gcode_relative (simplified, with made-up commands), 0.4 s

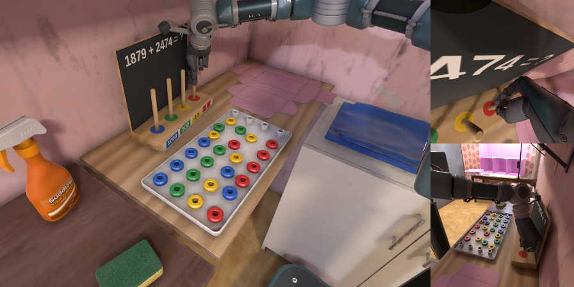R 702 -90 98, -14 8 -99, 81 -56 -16, 1, tips 15 36 124, 24 49 125, 7 56 126, -10 43 56, -22 42 51. Camera 170 425 457, 48 -59 -65, -74 -67 6

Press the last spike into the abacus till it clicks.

G91 G1 X0.1 Y2.4 Z4.2 A0.0 B0.0 C0.0 S0.0
